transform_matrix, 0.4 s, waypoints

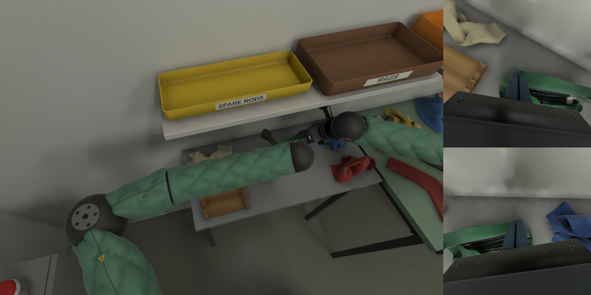R 814 -179 82, 53 17 -83, 30 -95 0, 2. L 755 3 82, 53 17 -83, 30 -95 0, 2. Base. Camera 417 211 748, 52 -9 -85, -21 -98 -3
right matrix: 0.791 0.302 0.533 0.814 0.248 -0.953 0.172 -0.179 0.560 -0.004 -0.829 0.082; gripper: 0.002
left matrix: 0.790 0.302 0.533 0.755 0.249 -0.953 0.171 0.003 0.559 -0.002 -0.829 0.082; gripper: 0.002
base: 0.000 0.000 0.000

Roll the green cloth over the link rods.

right matrix: 0.778 0.301 0.552 0.797 0.242 -0.953 0.180 -0.185 0.580 -0.006 -0.814 0.085; gripper: 0.000
left matrix: 0.778 0.301 0.551 0.738 0.241 -0.954 0.180 -0.002 0.580 -0.007 -0.815 0.085; gripper: 0.000
